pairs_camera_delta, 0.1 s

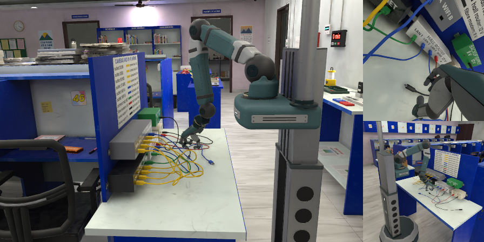R 49 141 1495, 18 91 38, -87 -3 49, 18, tips 17 24 106, 17 70 108, 7 43 74. Base. Camera 546, -3 -97 -24

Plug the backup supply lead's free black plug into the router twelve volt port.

position x=-6 y=+4 z=+5 rotation rx=+12.0 ry=-14.0 rz=-5.2 grip=+1 thumb thumb_x=+0 thumb_y=-1 thumb_z=+0 index index_x=+0 index_y=+1 index_z=+0 middle middle_x=+0 middle_y=+0 middle_z=+0
